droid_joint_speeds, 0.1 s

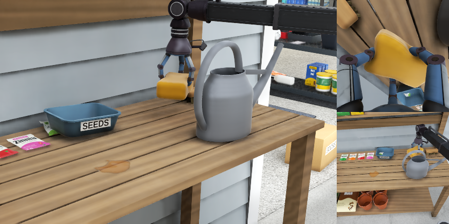R joints 25 215 203 1 -90 -99, 830 -353 125, 0 2 -100, 27 96 2, 79, tips 0 -47 147, 42 24 147, -42 24 147. Torso joints 771. Camera 948 1494 571, -5 -96 -29, -100 4 4

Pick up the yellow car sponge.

[0.00, 0.000, 0.000, 0.00, 0.00, 0.00, 0.55, 0.000, 0.000, 0.000, 0.000, 0.000, 0.000, 0.000, 0.000, 0.000, 0.000]
